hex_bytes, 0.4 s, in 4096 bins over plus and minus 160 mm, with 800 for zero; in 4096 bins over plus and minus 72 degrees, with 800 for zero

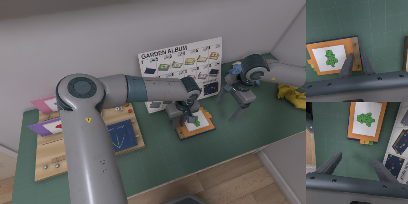R 346 640 411, 0 100 0, -32 0 95, 104. L 126 691 353, 0 100 -1, -95 0 -32, 27. Base. Camera 1522, 1 82 57, 100 -1 0

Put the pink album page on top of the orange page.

8008008008008008003078007F75BD800800800CA7800800800
